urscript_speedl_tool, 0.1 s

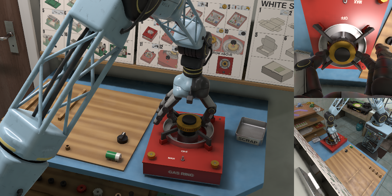R 140 739 1007, 0 100 0, -98 0 20, 78, tips 0 -54 176, 30 103 173, 0 47 178, -30 104 172. Camera 857, 0 55 84, 100 0 0

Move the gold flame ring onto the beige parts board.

speedl(in_tool([-0.030, 0.139, -0.096, 0.00, 0.00, 0.00]), a=5)
rq_move(149)
set_thumb([0.000, 0.000, 0.000])
set_index([0.000, 0.000, 0.000])
set_middle([0.000, 0.000, 0.000])
set_ring([0.000, -0.010, 0.002])
